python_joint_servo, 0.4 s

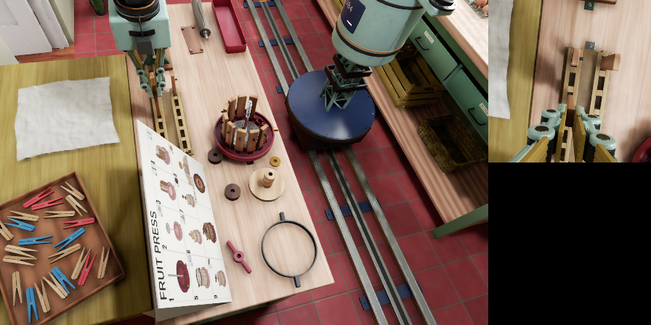R joints -20 56 77 0 46 110, 912 318 148, 1 0 -100, -100 1 -1, 9. Torso joints 143. Camera 889 944 816, -21 -45 -87, -96 25 11
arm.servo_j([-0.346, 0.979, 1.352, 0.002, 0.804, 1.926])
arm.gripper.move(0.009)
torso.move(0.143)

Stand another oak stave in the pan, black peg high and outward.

arm.servo_j([-0.388, 0.852, 1.484, 0.000, 0.804, 1.871])
arm.gripper.move(0.000)
